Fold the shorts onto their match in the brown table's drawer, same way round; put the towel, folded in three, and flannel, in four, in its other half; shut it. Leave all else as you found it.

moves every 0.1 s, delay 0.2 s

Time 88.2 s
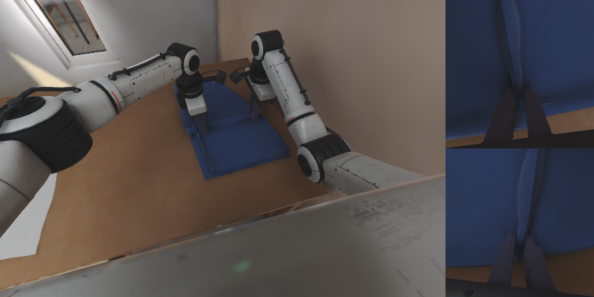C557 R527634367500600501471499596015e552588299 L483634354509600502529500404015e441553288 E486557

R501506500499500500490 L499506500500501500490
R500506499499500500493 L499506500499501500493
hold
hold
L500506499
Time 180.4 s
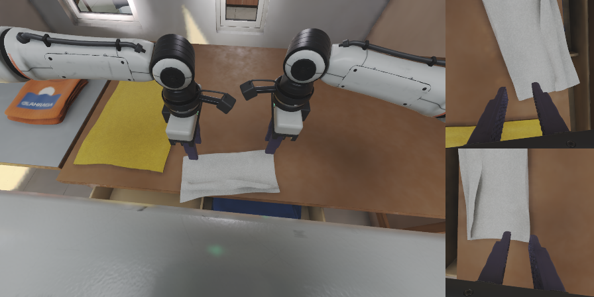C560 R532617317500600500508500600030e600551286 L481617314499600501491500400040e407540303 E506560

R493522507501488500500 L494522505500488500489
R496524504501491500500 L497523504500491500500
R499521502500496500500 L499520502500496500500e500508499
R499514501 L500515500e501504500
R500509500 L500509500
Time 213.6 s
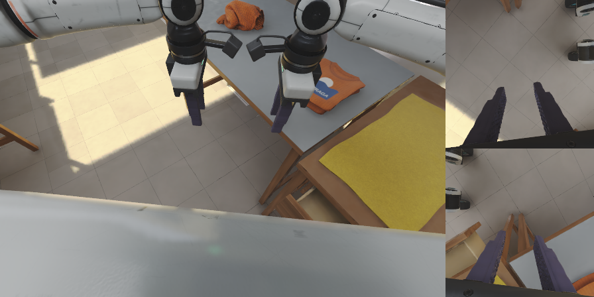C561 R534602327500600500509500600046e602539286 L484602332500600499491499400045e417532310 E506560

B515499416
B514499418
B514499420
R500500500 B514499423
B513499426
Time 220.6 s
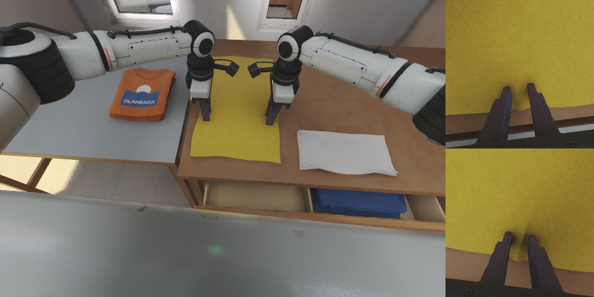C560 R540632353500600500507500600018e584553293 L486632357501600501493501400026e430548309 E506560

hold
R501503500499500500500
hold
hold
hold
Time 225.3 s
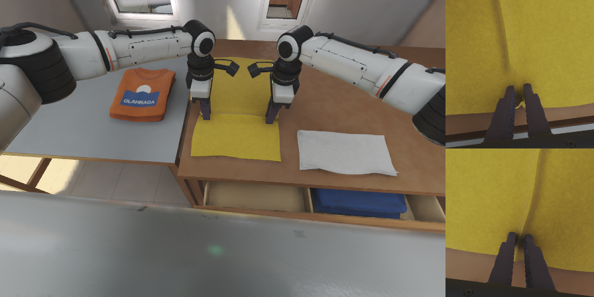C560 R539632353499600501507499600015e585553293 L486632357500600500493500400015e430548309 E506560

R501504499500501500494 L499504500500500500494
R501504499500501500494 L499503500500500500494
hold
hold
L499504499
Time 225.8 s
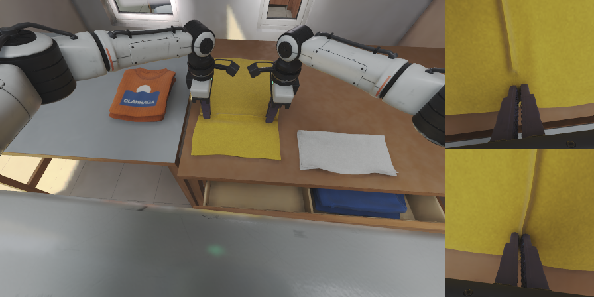C560 R539632353500600501507499600006e584553293 L486632357500600501493501400005e430548309 E506560

R501504499499500500490
hold
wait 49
R501502500 L499501499
R501499500499500499500 L499498499498500501500
R501493500 L499492500
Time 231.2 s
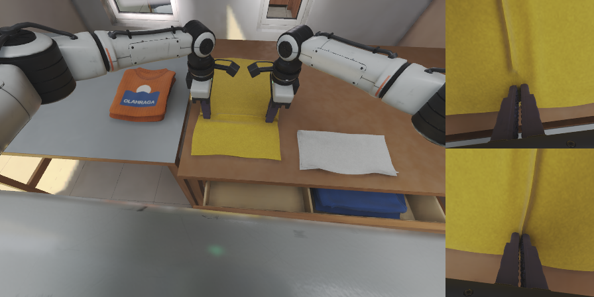C560 R539632353500600500507500600005e584553293 L486632357500600501493501400006e430548309 E506560

R501487500 L499486501
R501481501 L499481501
R501477502 L500477502
R501473504 L500474504
R501470505 L500470506
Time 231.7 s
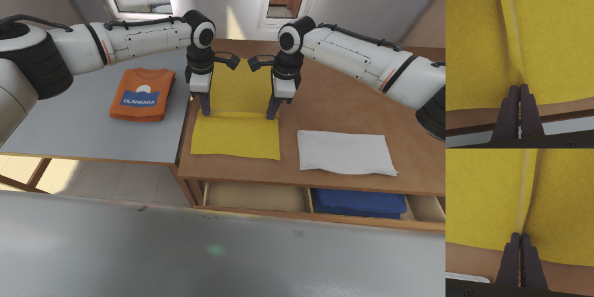C561 R540626353500600500507500600005e585550294 L486625357500600499493499400005e430544309 E506560

R501469506 L500469507
R501469507 L500469508e504483501
R501469509 L501470508e506483501
R501470509 L500470509e508484502
R501473509 L500473509e509487501
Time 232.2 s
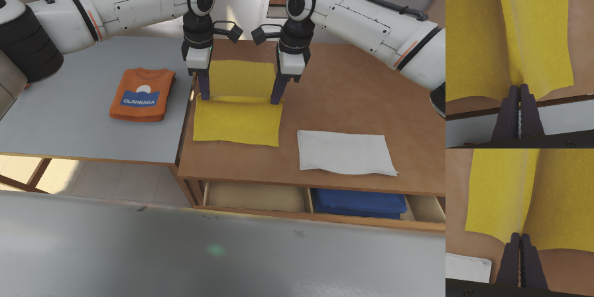C561 R540610356500600499508501600005e583542296 L486609360500600499493499400005e431536310 E506560

R501475508 L501475508e508488500
R500479506 L501479507e508490500
R500483505 L500483505e506492500
R501488504 L500488503e503493499
R500492502 L500492502
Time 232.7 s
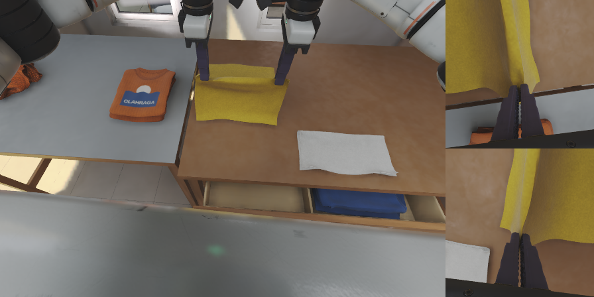C561 R540595361500600499507501600005e579535297 L487595365500600499493499400005e436530311 E506560

hold
hold
hold
hold
hold
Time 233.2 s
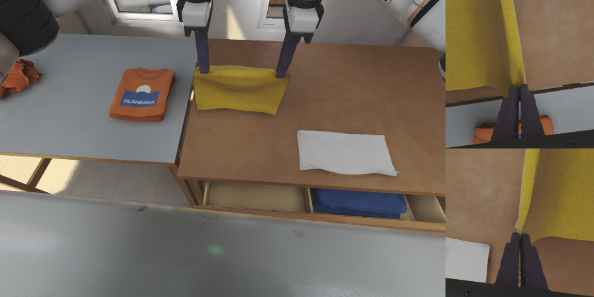C561 R540593361500600499507501600005e578534298 L487592365500600499493499400005e436528311 E506560

hold
hold
hold
hold
hold
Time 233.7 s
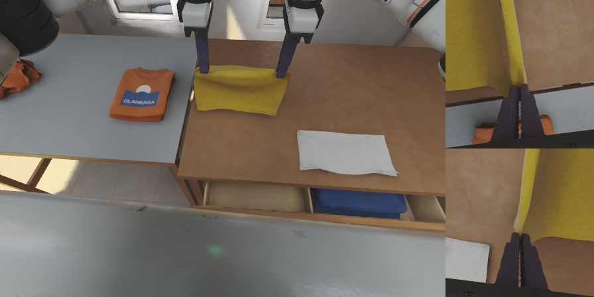C561 R540593361500600499507501600005e578534297 L487593365500600499493499400005e436529311 E506560

hold
hold
hold
hold
hold
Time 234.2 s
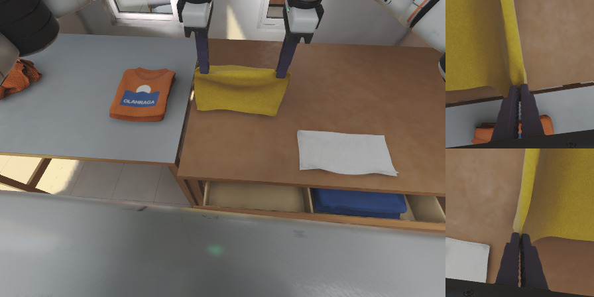C561 R540593361500600499507501600005e578534297 L487593365500600499493499400005e436529311 E506560

hold
R501502500501500500500 L500503500
R501505500 L500506499501499499500
R500508499502499500500 L500509498502499499500
R500510497502499500500 L499509497503500500500
R500510492503500500500 L499509493503500500500
R499510488504500500500e520505493 L499509488504500500500
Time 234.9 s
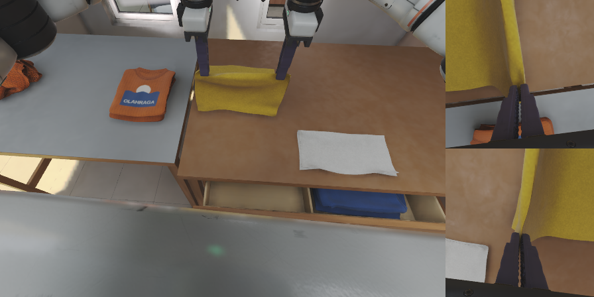C561 R540595361500600502507498600005e581536297 L487595365500600501493501400005e433530310 E506560

R499509484506500499500e523504492 L498510484506500500500
R499510481507500499500e525505490 L498511481507500499500
R498513478507500500500 L497513478507500499500
R498514476508500500500 L498513476508500500500
R499517475509500499500 L498516474508500500500
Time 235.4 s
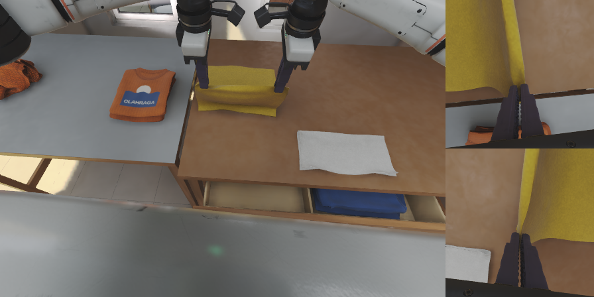C561 R540601353501599512507488599005e594539292 L486601357501599512493512401005e420532308 E506560

R499519474509500499500 L498519474509500499500
R498520474509500499500 L497521474510500499500
R498521474510500499500 L497522474510500500500e487506495
R498522474511500499500 L497522474510500500500
R498522474511500499500 L497522474511500500500
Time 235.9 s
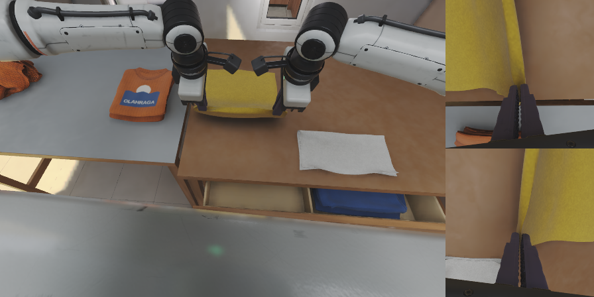C561 R539611339502596529507470595004e605546284 L485611343502595530494530405005e411536305 E506560

R498522475511500499500 L497521474510500499500
R498521475510500499500 L498520475509500499500
R498519477509500499500 L498519477509500500500
R499517480508500499500 L499518479508500500500
R499514483507500500500 L499514483507500499500
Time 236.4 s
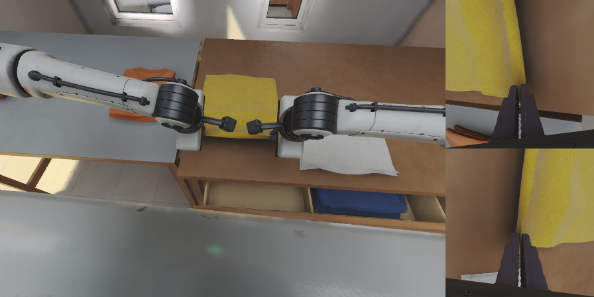C561 R537622325504588548506452587004e608555279 L484622329504588548494548412005e409545304 E506560

R499511486506500500500e499509496 L499511487505500499500
R499508490504500499500 L499508490503500500500
R499505494502500499500 L499505493502500501500
R500503497501500500500
L500501499501500500500
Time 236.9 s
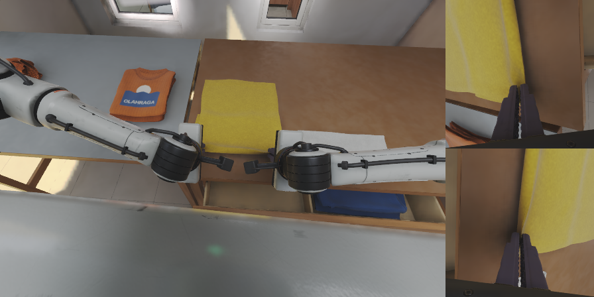C561 R537629318504582557506443582004e608560277 L483629321504582556494557418005e412552303 E506560

hold
hold
R499499500500500500514 L499499500499500500513
R499498499 L498499500499500501500
R499499497497500500500 L498500498497500501500
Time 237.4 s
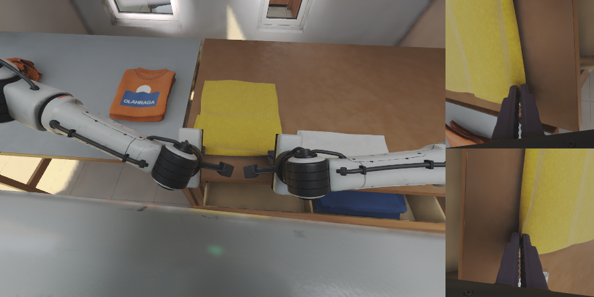C561 R537629317504582557506442582004e608561277 L483629321504582557494558418005e411552303 E506560

R499500494494500500500 L500500495494500501500
R499501492492500500500 L500501493492500501500
R499501491491500500500 L499501491491500500500
R499500491490500501500 L499500490490500500500
R499500490489500501500 L500499490489500501500
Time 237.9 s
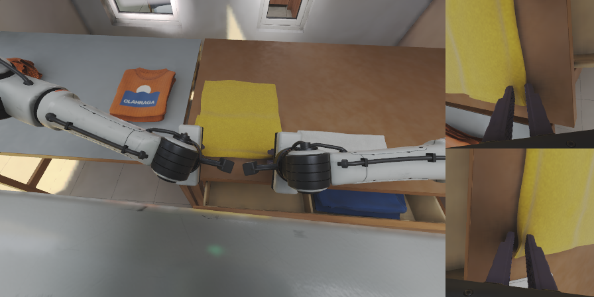C561 R536629314504587549506450587018e608559278 L483629318503587549493549413018e410550303 E506560

R500499490489500501500 L499498491489500501500
R500496491489500501500 L499496492489500501503
R500490494489500501500 L499491493489500501500
R500485497490500501508 L500486496490500501508
R500480501490500500500 L500479502490500501500e498481502
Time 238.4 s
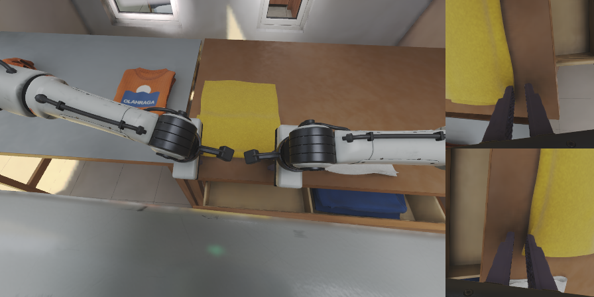C561 R536628309502595531506469595018e609555279 L482628313502595531493531405018e408546303 E506560

R500475507489500500516 L501475507489500501516
R501471516489500501500 L502471516489500500500
R502470526490500501508 L503471526490500500508
R503474535492500501500 L503474536492500501500
R503479542493500501506 L503479542493500501506
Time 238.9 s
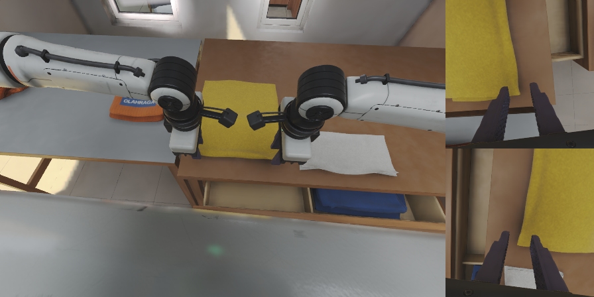C561 R536615314501599512507488599042e606547283 L483615318501599511493511401042e408537304 E506560

R504486545494500500500 L504486545494500501500
R504492546496500500500 L504492545496500500500
R504498541e479494513 L503498541
R503502535e481495511 L503502536
R503503526 L502504525
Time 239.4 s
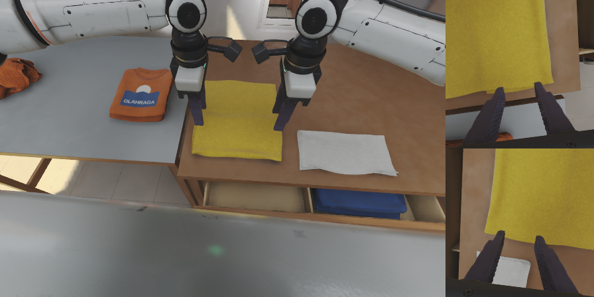C561 R538606336500600499507501600048e595542290 L485606340500600499492499400048e418535308 E506560

R503504516501501499503 L501504515501499501503
R501503507 L500502507
R501501502501500500500 L500501502501500500500
hold
R500500500 L500500500
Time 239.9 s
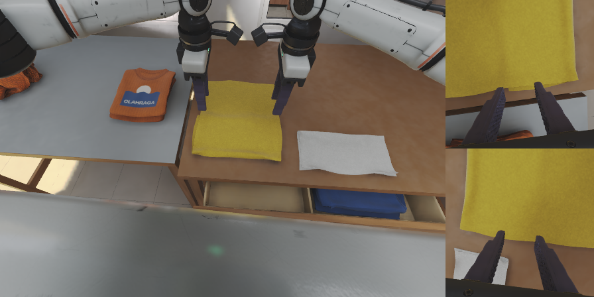C561 R539608346500600499507501600051e591542293 L485608350499600499493499400051e423536309 E506560

hold
hold
R502505504 L501504505
R503510510499500500503 L502509511499500500503
R504517515 L503517515498500500500
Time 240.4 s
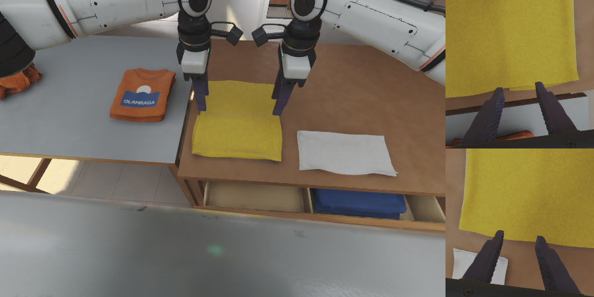C560 R539608347500600500507500600051e591543293 L486608351500600500493500400051e424536309 E506560

R505523517498501500505 L503523518498501500506
R505528515498501500500 L502528516
R503530512499500500500 L501529513499500500500
R501528508499500500500 L501527508499500500500
R500523505 L501523505499500500500
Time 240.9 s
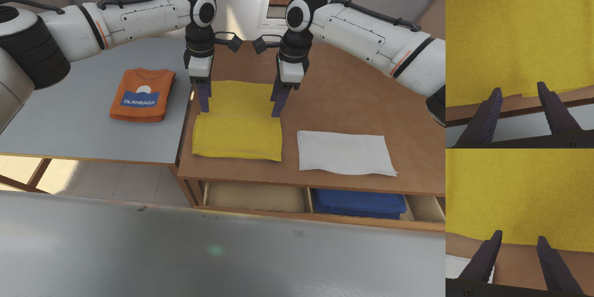C561 R541621354500600496508504600056e583548295 L487621359500600496492496400057e433543310 E506560

R501517503500500500500 L500517503
R501511502 L500511501
R500505501500500500500 L500505500e501499501
L500502500
hold
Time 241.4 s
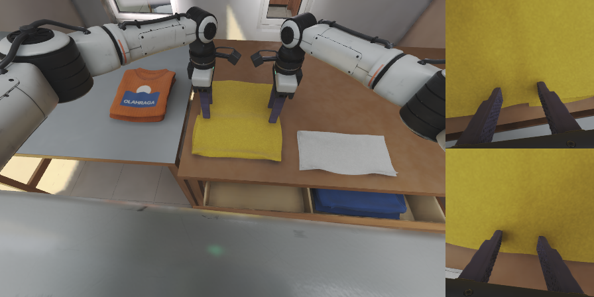C561 R541629356500600495508505600056e579552295 L487629360500600495492495400057e437547310 E506560

hold
L500500500
R500503500 L500503500
R500506500 L500507500
R500509499 L500509500
R500508500 L500509500
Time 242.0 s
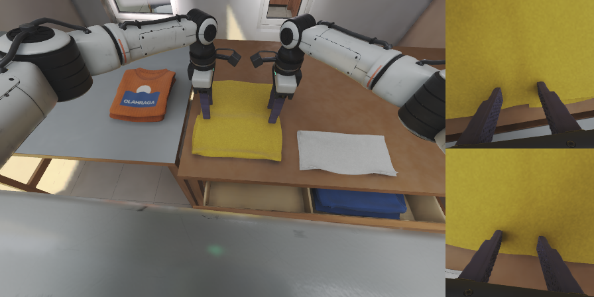C561 R541631356500600495508505600056e579553295 L487631360500600495492495400057e437548310 E506560

R500506500 L500507499
R500505500 L500506499500500500497
L500506500499500500490
L500506499499500500490
L500505499500500500490
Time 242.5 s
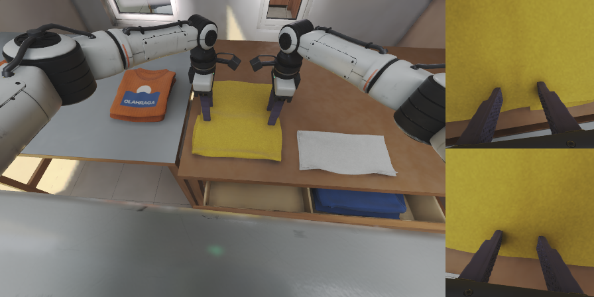C560 R541632357500600495508505600056e578554295 L487632361500600495492495400057e438549310 E506560

R500504500
L499505500499500500509
hold
L499504500
R500504500500500500494 L499504500500500500496
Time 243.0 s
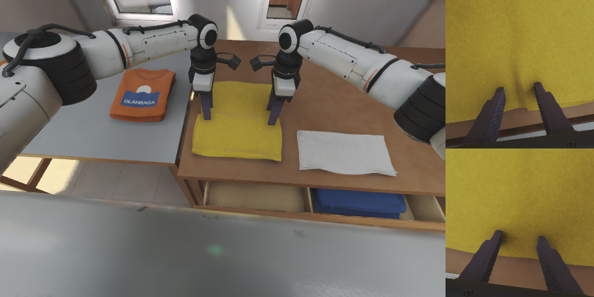C560 R541632356500600495508505600056e578553295 L487632361500600495492495400054e438549310 E506560

hold
hold
hold
hold
hold
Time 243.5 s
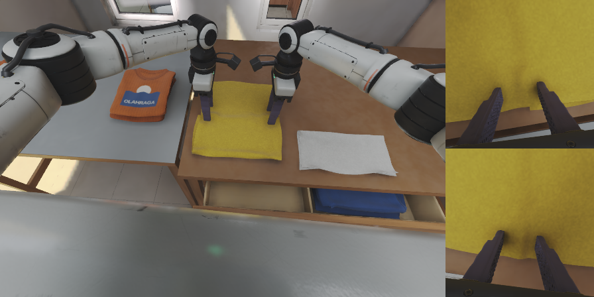C560 R541632356500600495508505600050e578553295 L487632361500600495492495400050e438549310 E506560

R500504500500500500494 L499504500500499501494
hold
R500504500499500500494 L499505500499500500494
hold
R500504500500500500494 L499504500500500500494
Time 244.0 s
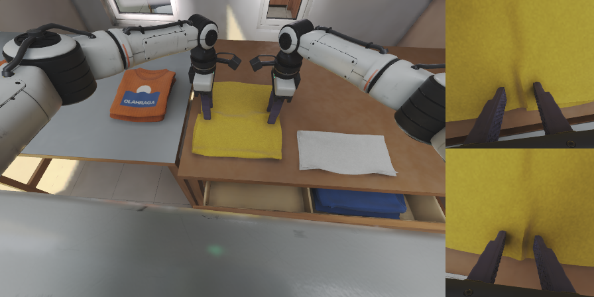C560 R541632356500600495508505600039e578553295 L487632361500600495492495400039e438549310 E506560

hold
R501504500500500500494 L499504500500500500494
hold
R501504500500501500494 L499505501500500501493
hold
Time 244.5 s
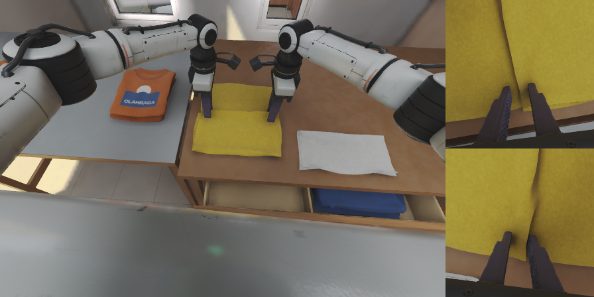C560 R541632356499600495507505600027e578553295 L487632360500600495492495400028e438549310 E506560

R501505500500500500494 L499504501500500500494
hold
R501505501500500499493 L499505501500499500494
hold
R501505500500500500494 L499504501500500500494
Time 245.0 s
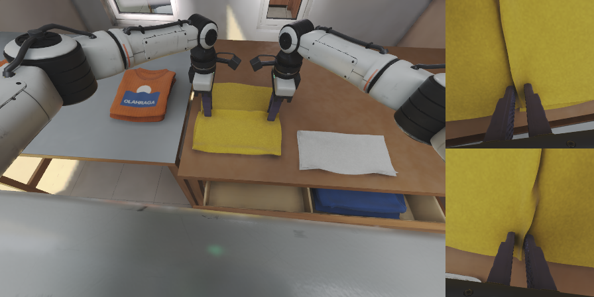C560 R541632356500600495508505600013e578554295 L487632361500600495492495400012e438549310 E506560

R501504500500500500494 L499504501500500500494
L499505499
R501505499
L499504500
L499504500500500500490
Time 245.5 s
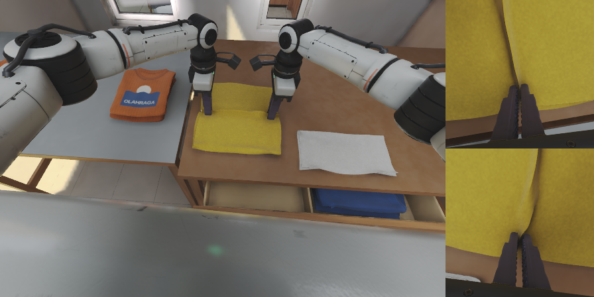C560 R541632356500600495508505600008e578553295 L487632361500600495492495400005e438549310 E506560

hold
L499505499
hold
L499504499
hold
R501505499
L499505499
hold
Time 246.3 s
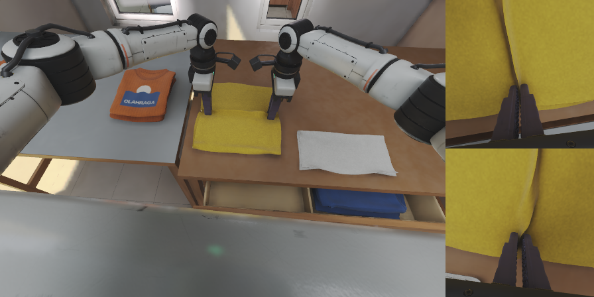C560 R541632356500600495508505600008e578553295 L487632361500600495492495400005e438549310 E506560

hold
hold
hold
hold
L499504499
hold
hold
L499505499
hold
hold
hold
hold
hold
hold
hold
L499504499
hold
hold
hold
L499505499
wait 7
L499504499
hold
R501504499
hold
R501505499 L499505500
hold
hold
L499504499
hold
R501505499
L499505500
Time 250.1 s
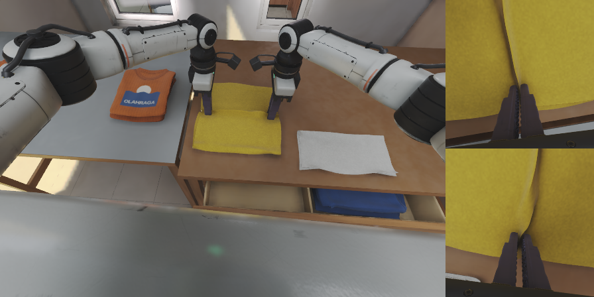C560 R541632356500600495508505600008e578553295 L487632361500600495492495400005e438549310 E506560

hold
hold
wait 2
L499501499
L499499499500500501516
L499497500
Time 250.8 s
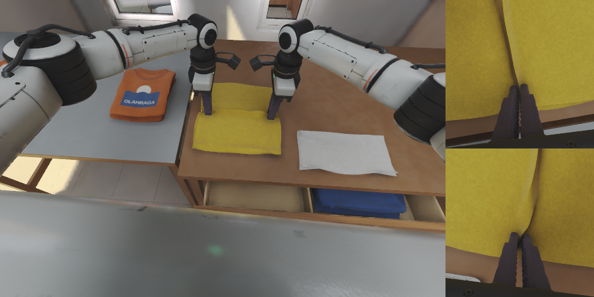C560 R541632356500600495508505600008e578553295 L487632361500600495492495400005e438549310 E506560

L500496500499500500540
L501495500500500500540
L501496500501500500540
L501498500501500500535
L500501501500499500540
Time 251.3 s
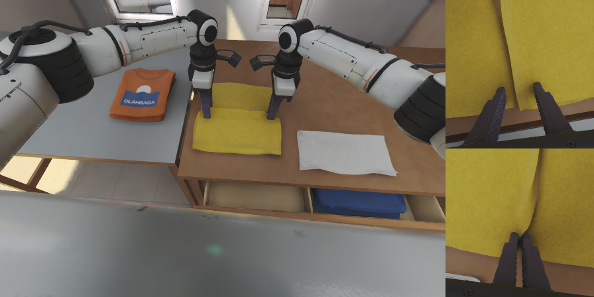C560 R541632356500600495508505600008e578553295 L487630360499600496492496400044e437548310 E506560

hold
L501502500
hold
hold
hold
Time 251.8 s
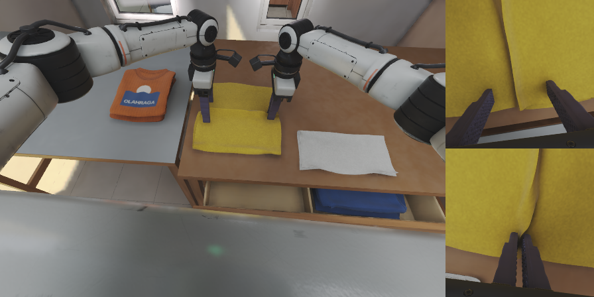C560 R541632356500600495508505600008e578553295 L487630360499600496493496400084e437548310 E506560

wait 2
L500502501500500500494
L500504501
L500506500
L500506500
L500506500
L500505500
L500505500
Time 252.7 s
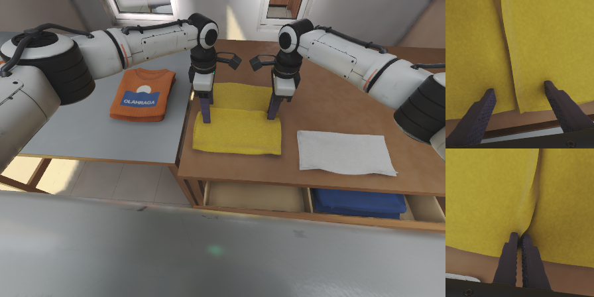C560 R541632356500600495508505600008e578553295 L487632360500600496493496400078e438549309 E506560

hold
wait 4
L500504500500501500494
hold
L500504500499500500500
hold
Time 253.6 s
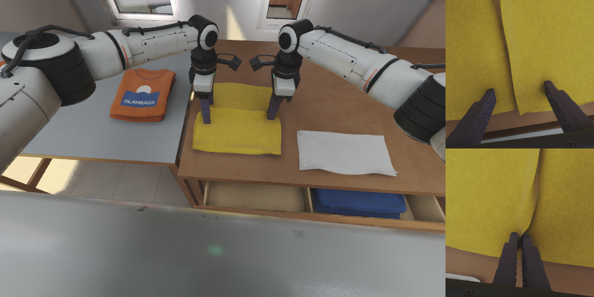C560 R541632357500600495508505600008e578554295 L487632360499600496492496400072e437549310 E506560

L500505500500500500494
hold
L499504500
hold
L499504500499500501494
hold
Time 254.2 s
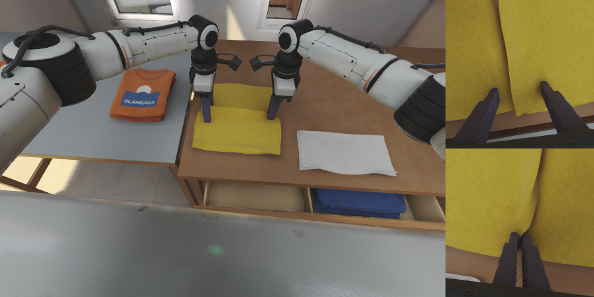C560 R541632357500600495508505600008e578554295 L487632361500600496492496400067e437549310 E506560

L500505500500500500500
hold
L499504500500500500495
hold
L499504500500500500497
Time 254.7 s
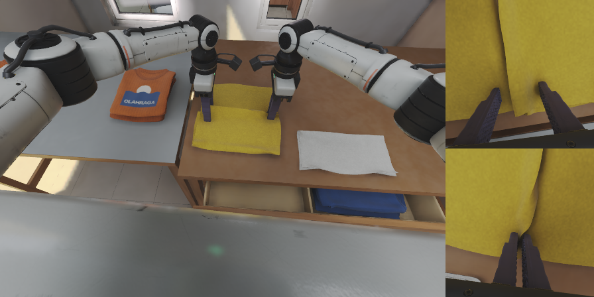C560 R541632357500600496508504600008e578554295 L487632361499600496492496400056e438549310 E506560

hold
L499504500499500500496
hold
hold
hold
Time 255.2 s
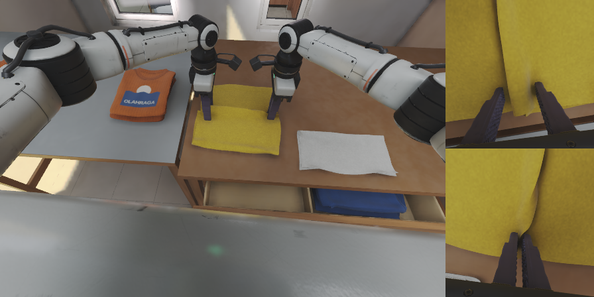C560 R541632357500600495508505600008e578553295 L487632360500600495492495400050e438549310 E506560

L499505500500500501494
hold
L499504500500500500500
hold
L499504500500500500494
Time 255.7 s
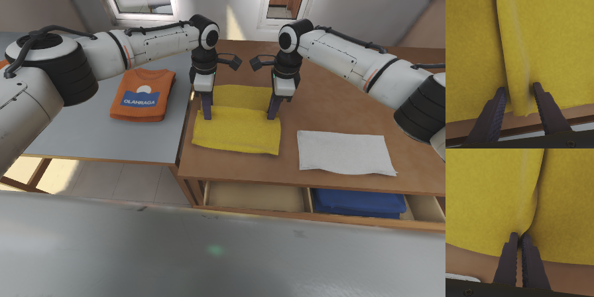C560 R541632357500600496508505600008e578553295 L487632360499600496492495400044e438549310 E506560

hold
hold
hold
L499505500500500500494
hold
L499504500
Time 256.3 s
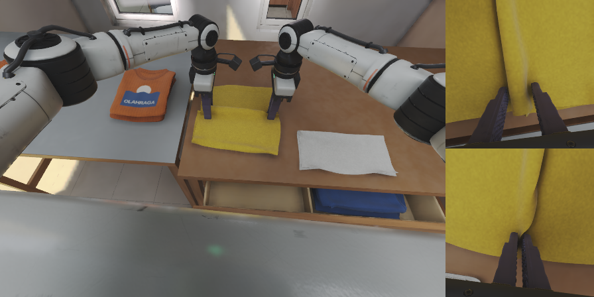C560 R541632357500600495508505600008e578553295 L487632360499600496492496400033e438549310 E506560

hold
L499504500500500500494
hold
L499504501500500501497
hold
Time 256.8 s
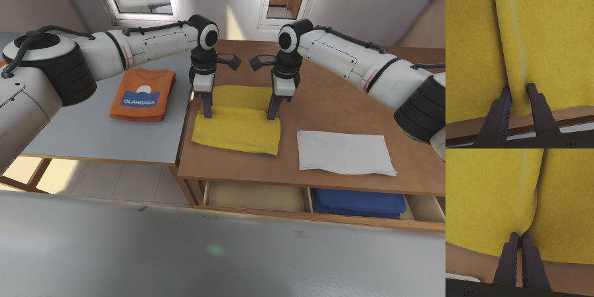C560 R541632357500600495508505600008e578554295 L487632360500600496492496400028e438549310 E506560

L500504501500500500496
hold
L499504501500500500497
hold
L499504501501500500495
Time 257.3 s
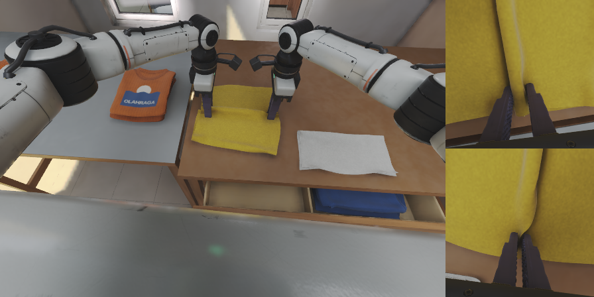C560 R541632357500600496508505600008e578553295 L487632360499600495492495400020e438549310 E506560

hold
hold
L499505501
L499505501500500500494
L499504501
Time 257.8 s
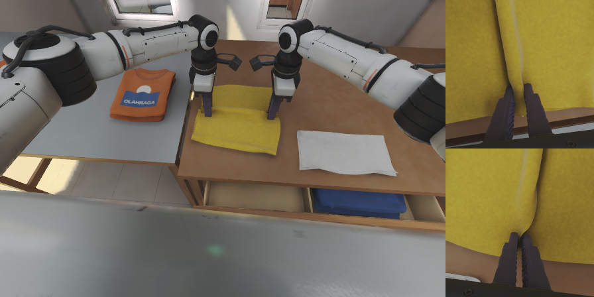C560 R541632357500600496508505600008e578553295 L487632360499600496492496400016e438549310 E506560

hold
hold
L499504501500500501493
L499504501500500501493
L499504501500500500494
L499505501500500500494
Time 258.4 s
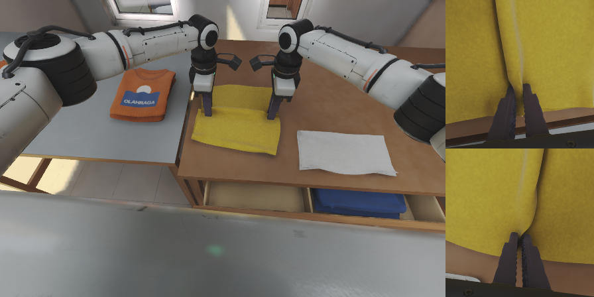C560 R541632357500600495508505600008e578554295 L487632360499600495492495400012e438549310 E506560

L499504500500500500494
hold
L499505501
hold
hold
